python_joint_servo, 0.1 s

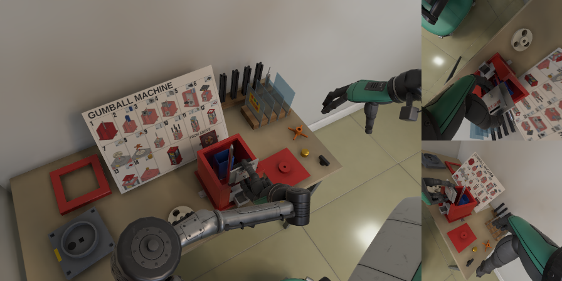R joints 98 93 -64 125 98 -73 11, 428 -300 318, 0 1 -100, 91 42 1, 96, tips 15 -12 123, 21 106 124, 4 106 125, -13 107 122, -28 104 102. L joints 115 16 -110 122 52 -79 -71, 476 -32 195, 98 -9 -19, 19 -1 98, 63, tips 15 -8 124, 24 -86 126, 6 -86 125, -10 -43 56, -22 -42 51. Torso joints 207. Base. Camera 198 247 925, 48 -29 -83, -50 -86 1
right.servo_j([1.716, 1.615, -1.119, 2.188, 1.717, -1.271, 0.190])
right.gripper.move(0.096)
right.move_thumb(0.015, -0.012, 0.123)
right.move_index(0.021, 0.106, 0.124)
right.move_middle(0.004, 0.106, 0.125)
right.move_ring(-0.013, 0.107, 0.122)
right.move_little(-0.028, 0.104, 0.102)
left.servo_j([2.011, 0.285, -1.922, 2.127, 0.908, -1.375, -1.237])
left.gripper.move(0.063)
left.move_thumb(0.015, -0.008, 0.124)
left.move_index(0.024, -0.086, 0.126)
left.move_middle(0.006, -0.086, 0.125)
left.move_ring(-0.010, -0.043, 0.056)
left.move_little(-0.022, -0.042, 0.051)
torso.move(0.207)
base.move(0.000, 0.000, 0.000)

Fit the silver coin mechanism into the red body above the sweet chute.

left.servo_j([2.004, 0.285, -1.931, 2.127, 0.895, -1.372, -1.232])
left.gripper.move(0.048)
left.move_thumb(0.016, -0.037, 0.121)
left.move_index(0.023, -0.071, 0.125)
left.move_middle(0.005, -0.069, 0.122)
left.move_little(-0.021, -0.041, 0.052)
